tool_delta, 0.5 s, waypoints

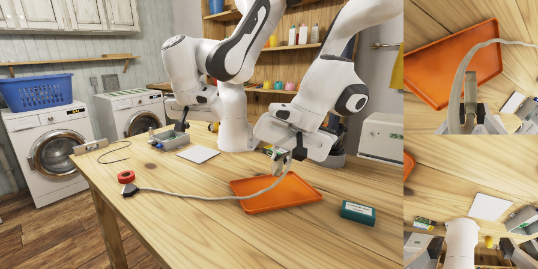R -26 219 711, 16 94 30, -89 1 45, 80. L 203 282 560, -37 92 10, -91 -38 15, 15. Camera 383, -2 33 94, 100 7 0

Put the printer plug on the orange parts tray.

R500500500500500500500 L493479543499507493485
